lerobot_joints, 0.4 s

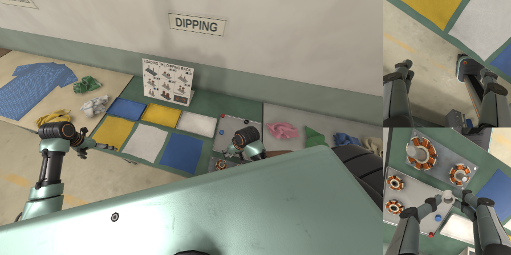R joints -26 15 127 14 -100 -81, 273 -277 180, 0 0 -100, 0 100 0, 17, tips 0 -17 145, 12 17 146, -12 16 147. L joints 3 35 102 36 -103 97, 429 401 233, 0 0 -100, 0 -100 0, 126, tips 0 75 145, 12 -74 147, -12 -74 147. Torso joints 931. Base. Camera 116 -15 875, 47 -11 -88, -23 -97 0
{"right_j1.pos": -26.5, "right_j2.pos": 15.2, "right_j3.pos": 127.3, "right_j4.pos": 13.9, "right_j5.pos": -99.7, "right_j6.pos": -80.8, "right_grip.pos": 13, "right_thumb_x.pos": 0.0, "right_thumb_y.pos": -17.2, "right_thumb_z.pos": 145.1, "right_index_x.pos": 11.5, "right_index_y.pos": 17.0, "right_index_z.pos": 146.0, "right_middle_x.pos": -11.5, "right_middle_y.pos": 16.4, "right_middle_z.pos": 147.1, "left_j1.pos": 3.4, "left_j2.pos": 34.9, "left_j3.pos": 102.0, "left_j4.pos": 35.9, "left_j5.pos": -103.2, "left_j6.pos": 97.0, "left_grip.pos": 100, "left_thumb_x.pos": 0.0, "left_thumb_y.pos": 75.1, "left_thumb_z.pos": 145.5, "left_index_x.pos": 11.5, "left_index_y.pos": -74.1, "left_index_z.pos": 146.5, "left_middle_x.pos": -11.5, "left_middle_y.pos": -74.1, "left_middle_z.pos": 146.5, "t1.pos": 931.4, "forward.pos": 0.0, "left.pos": 0.0, "turn_left.pos": 0.0}

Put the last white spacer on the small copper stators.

{"right_j1.pos": -31.0, "right_j2.pos": -0.5, "right_j3.pos": 128.5, "right_j4.pos": -0.3, "right_j5.pos": -97.5, "right_j6.pos": -90.8, "right_grip.pos": 2, "right_thumb_x.pos": 0.0, "right_thumb_y.pos": -8.1, "right_thumb_z.pos": 141.4, "right_index_x.pos": 11.5, "right_index_y.pos": 10.2, "right_index_z.pos": 143.9, "right_middle_x.pos": -11.5, "right_middle_y.pos": 6.7, "right_middle_z.pos": 144.0, "left_j1.pos": 3.6, "left_j2.pos": 34.7, "left_j3.pos": 101.8, "left_j4.pos": 35.6, "left_j5.pos": -103.3, "left_j6.pos": 96.9, "left_grip.pos": 100, "left_thumb_x.pos": 0.0, "left_thumb_y.pos": 75.2, "left_thumb_z.pos": 145.4, "left_index_x.pos": 11.5, "left_index_y.pos": -74.1, "left_index_z.pos": 146.5, "left_middle_x.pos": -11.5, "left_middle_y.pos": -74.1, "left_middle_z.pos": 146.5, "t1.pos": 931.4, "forward.pos": 0.0, "left.pos": 0.1, "turn_left.pos": 0.0}
